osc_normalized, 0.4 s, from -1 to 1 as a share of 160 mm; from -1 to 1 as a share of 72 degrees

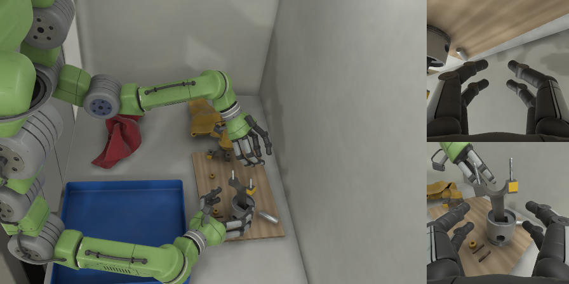R 523 -111 101, 72 69 -11, 70 -71 10, 87, tips 19 -51 147, 18 52 147, -18 51 147, -18 -51 147. L 629 44 112, 54 -42 -72, 61 79 0, 30, tips 18 23 146, 18 -23 147, -18 -23 147, -18 23 147. Base. Camera 275 -760 1011, 18 69 -71, 98 -15 10

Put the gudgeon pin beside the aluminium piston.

[0.145, 0.066, -0.256, -0.107, 0.207, -0.023, -0.29, 0.000, 0.022, -0.001, 0.000, -0.031, 0.000, 0.000, -0.037, -0.001, 0.000, 0.029, -0.001, 0.002, 0.001, -0.001, 0.000, 0.000, 0.000, 0.52, 0.000, 0.000, 0.000, 0.000, 0.000, 0.000, 0.000, 0.000, 0.000, 0.000, 0.000, 0.000, 0.000, 0.000, 0.000]
